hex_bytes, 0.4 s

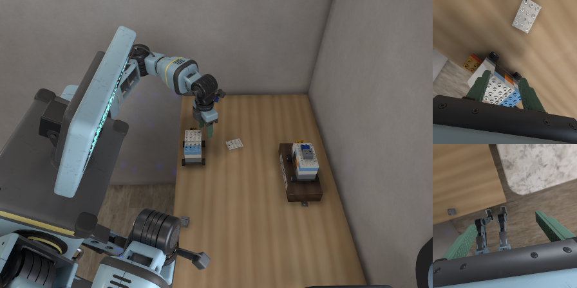R -107 771 295, 0 100 0, -6 0 -100, 110. L -41 934 920, -1 100 -1, 50 0 -86, 54. Base. Camera 1066, 0 74 67, 100 0 0

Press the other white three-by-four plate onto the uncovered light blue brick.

800800800800800800000A2D8878AF8037FC301833800800800
